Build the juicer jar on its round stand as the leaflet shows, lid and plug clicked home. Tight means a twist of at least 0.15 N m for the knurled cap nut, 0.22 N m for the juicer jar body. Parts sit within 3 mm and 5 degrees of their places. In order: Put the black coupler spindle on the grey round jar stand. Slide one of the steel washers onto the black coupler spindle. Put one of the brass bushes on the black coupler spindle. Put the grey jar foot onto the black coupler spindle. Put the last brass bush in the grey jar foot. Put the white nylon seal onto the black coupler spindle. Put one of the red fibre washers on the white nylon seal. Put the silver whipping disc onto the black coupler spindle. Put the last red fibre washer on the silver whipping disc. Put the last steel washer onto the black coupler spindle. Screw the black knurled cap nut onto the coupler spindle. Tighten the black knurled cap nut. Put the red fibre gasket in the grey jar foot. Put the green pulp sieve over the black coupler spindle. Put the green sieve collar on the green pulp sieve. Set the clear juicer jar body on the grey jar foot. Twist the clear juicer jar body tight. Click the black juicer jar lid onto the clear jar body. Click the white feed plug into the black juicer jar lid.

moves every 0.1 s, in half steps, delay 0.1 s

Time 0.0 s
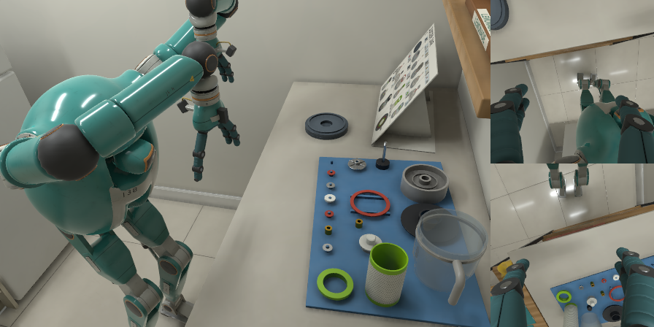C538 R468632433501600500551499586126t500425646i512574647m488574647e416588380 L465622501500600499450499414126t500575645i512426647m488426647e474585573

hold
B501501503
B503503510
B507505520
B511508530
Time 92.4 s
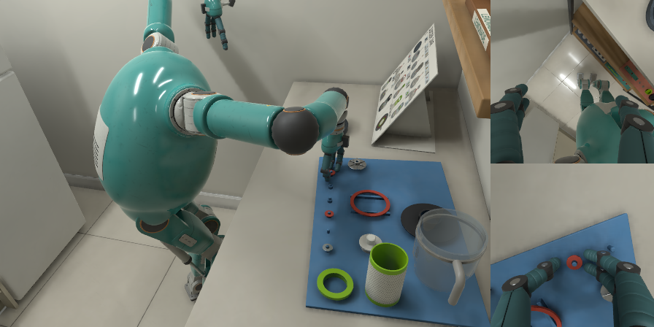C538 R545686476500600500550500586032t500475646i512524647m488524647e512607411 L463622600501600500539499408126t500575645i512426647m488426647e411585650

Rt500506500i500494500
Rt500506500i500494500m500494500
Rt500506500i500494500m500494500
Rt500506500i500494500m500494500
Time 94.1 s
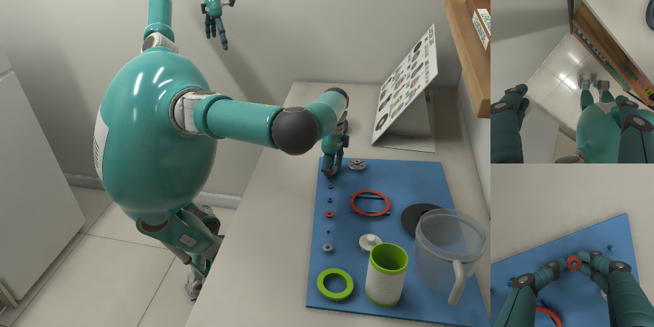C538 R545686476500600500550500586013t500485645i512514646m488516647e512607411 L463622600501600500539499408126t500575645i512426647m488426647e411585650

hold
hold
R500484500
R501468504
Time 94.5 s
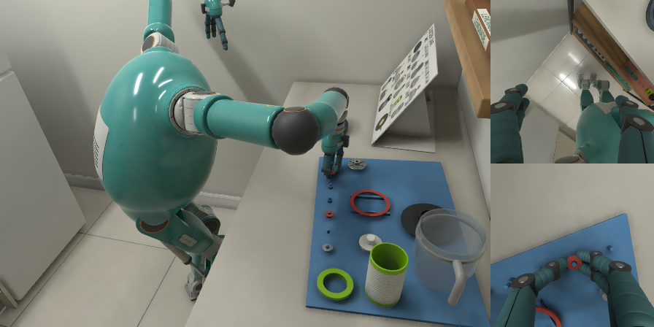C538 R545685476500600500550500586013t500485645i512514646m488516647e513607412 L463622600501600500539499408126t500575645i512426647m488426647e411585650

R503450522
R504440543
R507438563500502500500e538488544
R510440577e547486556
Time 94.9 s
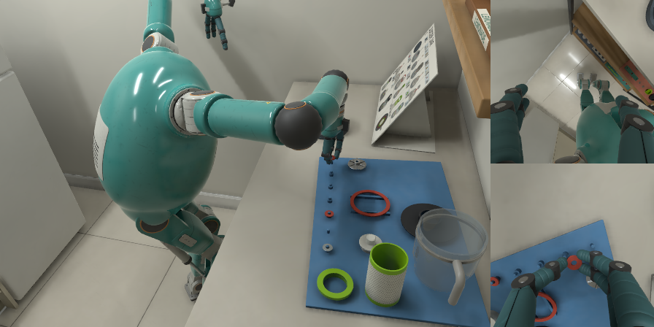C538 R546674483500600500551500586013t500485645i512514646m488516647e514605414 L463622600501600500539499408126t500575645i512426647m488426647e411585650

R512446585e551486567
R511452587
R512454589500502500500
R511456592
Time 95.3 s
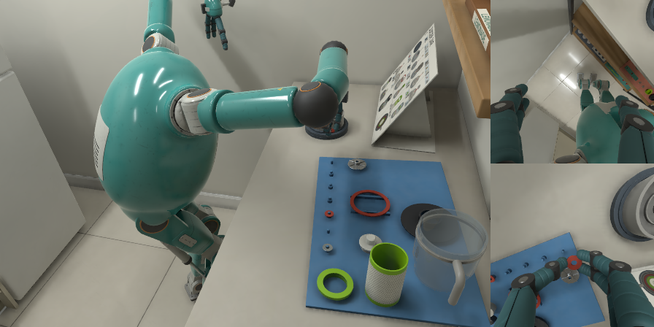C538 R548662501500600500551500586013t500485645i512514646m488516647e525602427 L463622600501600500539499408126t500575645i512426647m488426647e411585650

R511460593
R512462595500502500500
R512466595
R512472595e520488595
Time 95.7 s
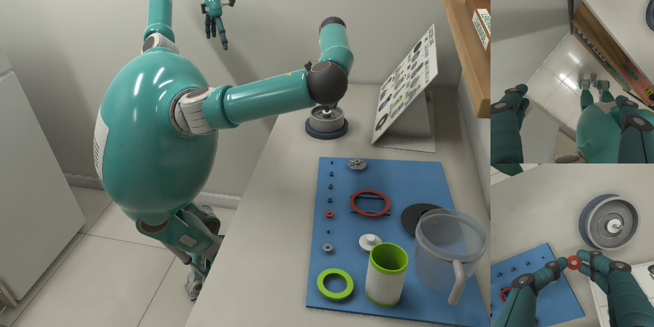C538 R550653522500600500553500585013t500485645i512514646m488516647e534600446 L463622600501600500539499408126t500575645i512426647m488426647e411585650

R512482595e514488595
R511492592e508494590
R509516563
R505532532501502497500
